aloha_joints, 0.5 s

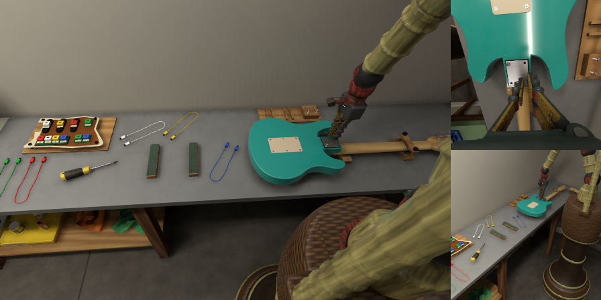R joints 16 27 35 93 0 25 75, 542 -144 106, -1 0 -100, 100 -1 -1, 8. Torso joints 392. Base. Camera -89 362 832, 62 -7 -78, -7 -100 3
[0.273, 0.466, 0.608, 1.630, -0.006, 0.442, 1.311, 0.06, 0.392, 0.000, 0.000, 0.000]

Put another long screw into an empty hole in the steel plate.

[0.277, 0.480, 0.606, 1.609, 0.008, 0.450, 2.345, 0.00, 0.391, 0.000, 0.000, 0.000]
